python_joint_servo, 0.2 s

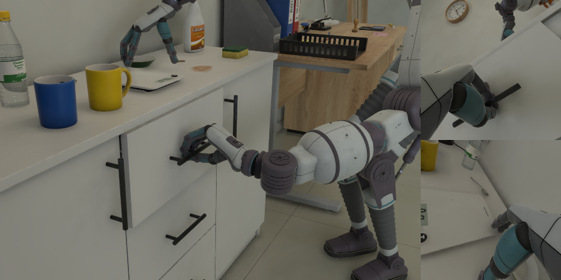R joints 109 39 -94 101 -136 67 -107, 812 -90 842, 0 0 -100, 100 0 0, 119, tips 21 -14 152, 30 130 154, 6 130 155. L joints 38 13 7 72 115 -57 -104, 770 218 653, 61 -61 -50, -35 36 -87, 0, tips 21 -52 151, 32 -62 153, 6 -60 152. Torso joints 411. Camera 1046 1302 1125, -27 -89 -36, -96 29 1
right.servo_j([1.901, 0.675, -1.640, 1.755, -2.367, 1.169, -1.866])
right.gripper.move(0.119)
right.move_thumb(0.021, -0.014, 0.152)
right.move_index(0.030, 0.130, 0.154)
right.move_middle(0.006, 0.130, 0.155)
left.servo_j([0.663, 0.226, 0.121, 1.256, 2.007, -0.998, -1.811])
left.gripper.move(0.000)
left.move_thumb(0.021, -0.052, 0.151)
left.move_index(0.032, -0.062, 0.153)
left.move_middle(0.006, -0.060, 0.152)
torso.move(0.411)

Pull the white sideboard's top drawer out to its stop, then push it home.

right.servo_j([1.901, 0.677, -1.640, 1.757, -2.368, 1.169, -1.865])
left.servo_j([0.675, 0.221, 0.110, 1.255, 1.997, -0.983, -1.807])
left.move_thumb(0.024, -0.074, 0.142)
left.move_index(0.030, -0.049, 0.148)
left.move_middle(0.006, -0.056, 0.150)
